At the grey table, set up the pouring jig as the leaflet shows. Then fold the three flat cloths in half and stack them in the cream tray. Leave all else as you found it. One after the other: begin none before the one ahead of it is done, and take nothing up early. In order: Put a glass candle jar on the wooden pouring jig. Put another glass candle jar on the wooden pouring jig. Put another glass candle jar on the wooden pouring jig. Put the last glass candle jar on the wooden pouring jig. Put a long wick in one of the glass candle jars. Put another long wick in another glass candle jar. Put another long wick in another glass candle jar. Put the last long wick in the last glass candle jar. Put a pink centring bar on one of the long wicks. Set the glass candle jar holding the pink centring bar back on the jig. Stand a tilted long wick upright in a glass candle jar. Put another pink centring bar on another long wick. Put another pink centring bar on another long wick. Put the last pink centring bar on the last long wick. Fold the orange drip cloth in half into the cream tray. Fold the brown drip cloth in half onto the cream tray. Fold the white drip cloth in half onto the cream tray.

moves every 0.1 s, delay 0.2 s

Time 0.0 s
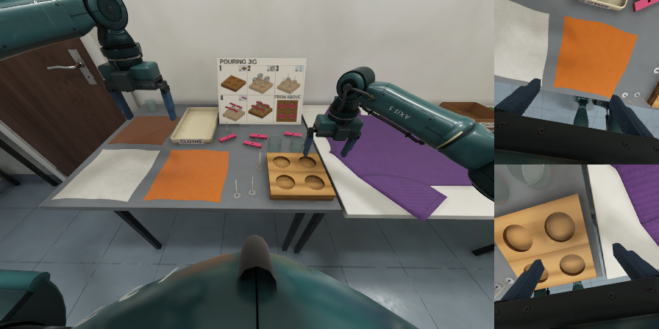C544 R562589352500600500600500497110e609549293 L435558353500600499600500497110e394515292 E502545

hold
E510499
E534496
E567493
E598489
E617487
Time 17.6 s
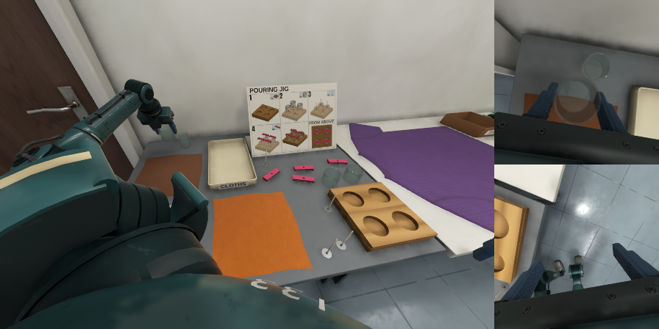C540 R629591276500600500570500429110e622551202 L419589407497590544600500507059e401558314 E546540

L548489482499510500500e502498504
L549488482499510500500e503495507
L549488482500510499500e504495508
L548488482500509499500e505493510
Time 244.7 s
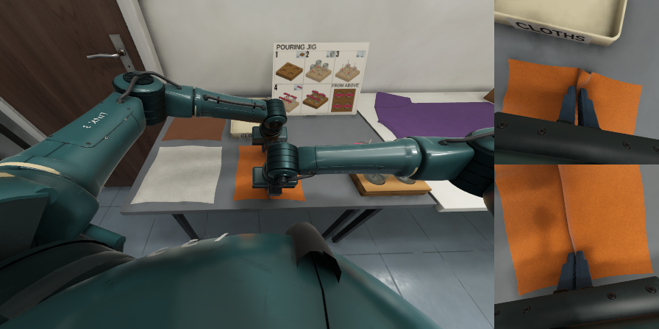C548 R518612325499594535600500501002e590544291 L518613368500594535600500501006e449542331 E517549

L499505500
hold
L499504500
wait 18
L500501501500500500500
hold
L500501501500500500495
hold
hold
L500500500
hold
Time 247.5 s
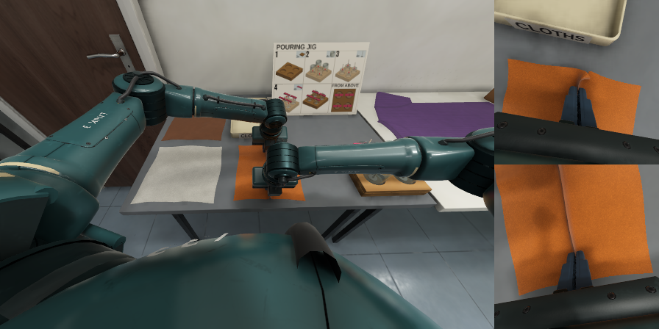C548 R518612325499594535600500501002e590544291 L518613368500594535600500501002e449542331 E517549

hold
L500501501500500500510
L500501501500500500508
hold
hold
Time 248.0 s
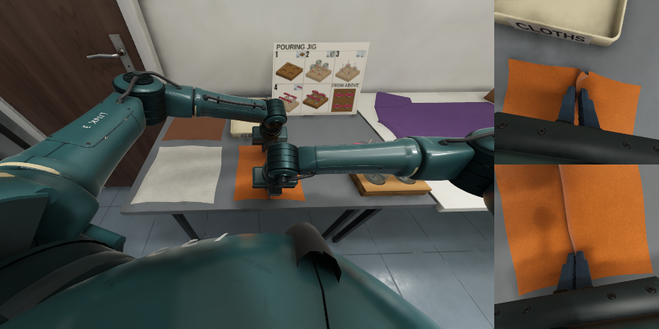C548 R518612325499594535600500501002e590544291 L518613369500594535600500501010e449542331 E517549

L500500500500500500495
L500500500500500500495
hold
hold
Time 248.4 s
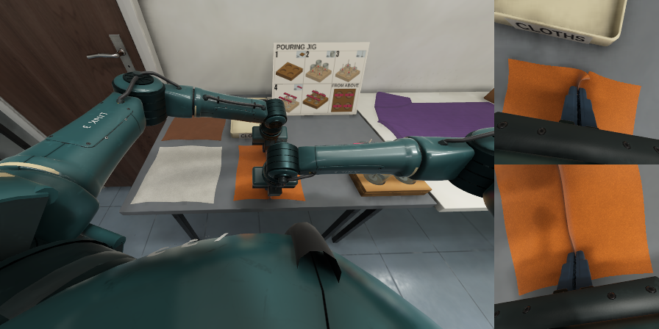C548 R518612325499594535600500501002e590544291 L518612369500594535600500501002e449542331 E517549

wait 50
R501501500 L500500500
R501497500 L499498499
R501492500 L499493499
R500487500 L500489500
R500485500 L500486500
R500484500 L500484500
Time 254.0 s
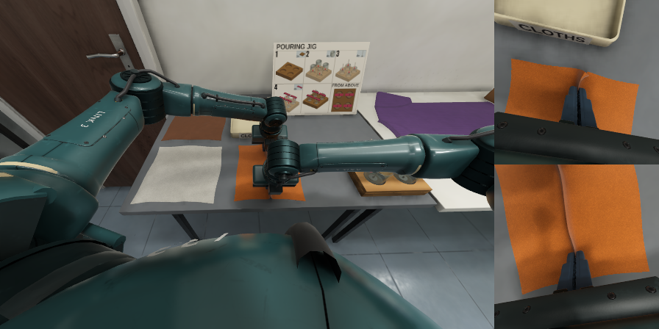C548 R518609324500594534600500501002e591542291 L518610368500594535600500501002e448541331 E517549

R500484500 L499483500
R500484500 L499483500
R500483500 L500483500
R500483500 L500483500
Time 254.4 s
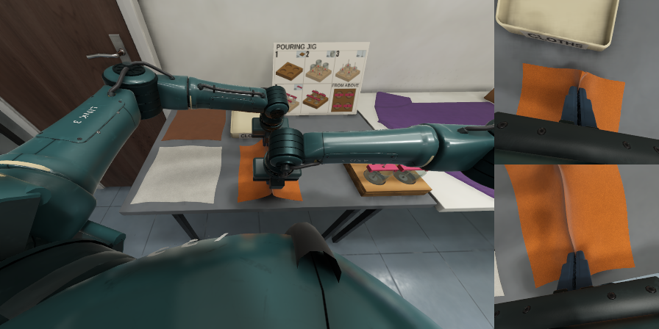C548 R518602324500594534600500501002e591538290 L518602368500594535600500501002e447537331 E517549

R500483500500501500500 L500484500
R500483500 L500484501e502489500
R500484500 L500483501
R500484500 L500483500499500500500
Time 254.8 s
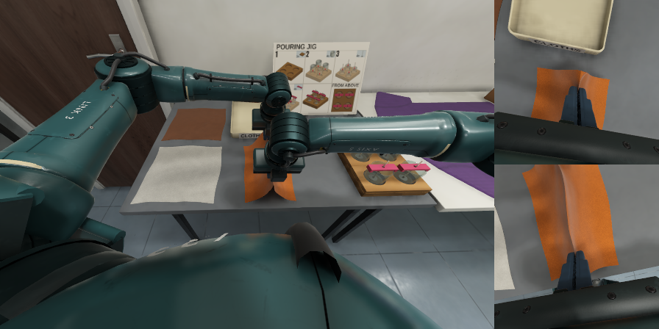C548 R518595324500594534600500500002e592535290 L518595368500594535600500501002e446534331 E517549

R500484500 L500484500
R500483500 L500484500
R500483500 L500483500
R500484500 L500483500
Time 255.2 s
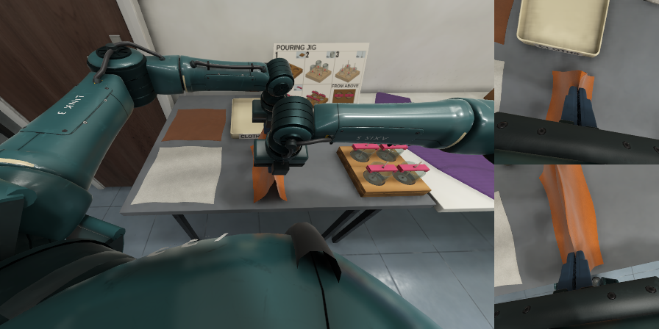C548 R518588324500594534600500500002e592531290 L518588368500594534600500501002e446531330 E517549

R500483501 L499483500
R501484501 L500484500
R501486500 L500486500
R500488500 L500488500
